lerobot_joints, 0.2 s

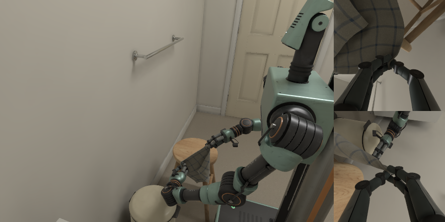R joints -50 25 131 82 -24 -88, 330 -154 619, 72 60 -34, 7 42 90, 0, tips 0 -7 146, 12 3 148, -12 -1 146. L joints 16 -9 43 -100 78 -1, 454 -85 492, 5 -99 -10, 87 9 -49, 0, tips 0 8 147, 12 -3 147, -12 -4 148. Torso joints 447. Camera 230 792 1311, 30 -83 -47, -94 -35 1
{"right_j1.pos": -50.1, "right_j2.pos": 24.8, "right_j3.pos": 131.4, "right_j4.pos": 81.5, "right_j5.pos": -24.1, "right_j6.pos": -87.9, "right_grip.pos": 0, "right_thumb_x.pos": 0.0, "right_thumb_y.pos": -6.5, "right_thumb_z.pos": 145.9, "right_index_x.pos": 11.5, "right_index_y.pos": 3.0, "right_index_z.pos": 147.7, "right_middle_x.pos": -11.5, "right_middle_y.pos": -0.7, "right_middle_z.pos": 146.1, "left_j1.pos": 16.3, "left_j2.pos": -9.0, "left_j3.pos": 42.8, "left_j4.pos": -99.8, "left_j5.pos": 78.0, "left_j6.pos": -0.5, "left_grip.pos": 0, "left_thumb_x.pos": 0.0, "left_thumb_y.pos": 7.9, "left_thumb_z.pos": 146.5, "left_index_x.pos": 11.5, "left_index_y.pos": -3.0, "left_index_z.pos": 147.4, "left_middle_x.pos": -11.5, "left_middle_y.pos": -4.3, "left_middle_z.pos": 148.1, "t1.pos": 447.3}

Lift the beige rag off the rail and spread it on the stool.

{"right_j1.pos": -53.2, "right_j2.pos": 24.5, "right_j3.pos": 128.5, "right_j4.pos": 82.2, "right_j5.pos": -19.8, "right_j6.pos": -84.0, "right_grip.pos": 0, "right_thumb_x.pos": 0.0, "right_thumb_y.pos": 4.0, "right_thumb_z.pos": 140.8, "right_index_x.pos": 11.5, "right_index_y.pos": -6.2, "right_index_z.pos": 142.8, "right_middle_x.pos": -11.5, "right_middle_y.pos": -6.6, "right_middle_z.pos": 143.4, "left_j1.pos": 16.6, "left_j2.pos": -9.0, "left_j3.pos": 42.4, "left_j4.pos": -100.0, "left_j5.pos": 77.9, "left_j6.pos": -0.1, "left_grip.pos": 0, "left_thumb_x.pos": 0.0, "left_thumb_y.pos": -4.1, "left_thumb_z.pos": 141.2, "left_index_x.pos": 11.5, "left_index_y.pos": 6.6, "left_index_z.pos": 143.0, "left_middle_x.pos": -11.5, "left_middle_y.pos": 6.8, "left_middle_z.pos": 143.3, "t1.pos": 447.3}
